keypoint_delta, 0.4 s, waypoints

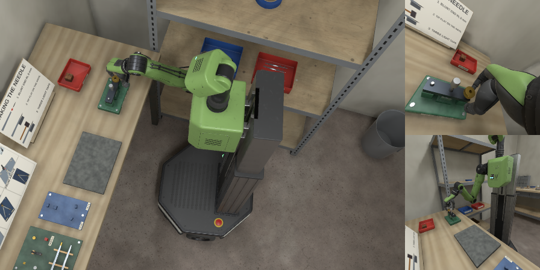R -240 1685 890, 0 100 1, -86 -1 52, 23, tips 15 20 124, 15 73 126, 6 43 73, -10 40 66. Base. Camera 1774, 6 93 36, 100 -7 0

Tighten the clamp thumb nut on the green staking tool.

R488500515497501513504499508t500500500i500499499m500500501r500500500 B500500500
